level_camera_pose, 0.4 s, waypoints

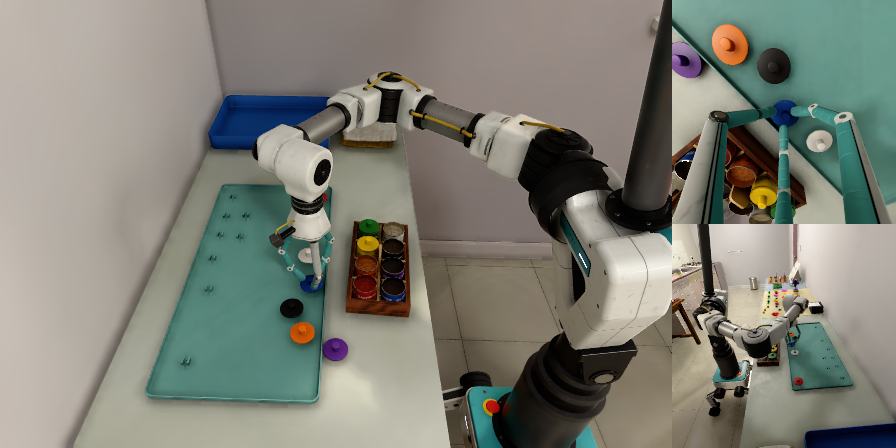R -51 721 627, 0 100 0, -30 0 95, 26, tips 0 -20 200, 16 9 200, -17 10 199. Base. Camera 753, 0 67 74, 100 0 0
R487680407500600500470500595026t500500500i500500500m500500500 B500500500

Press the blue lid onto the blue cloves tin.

R487682407500600500470500595028i501501500
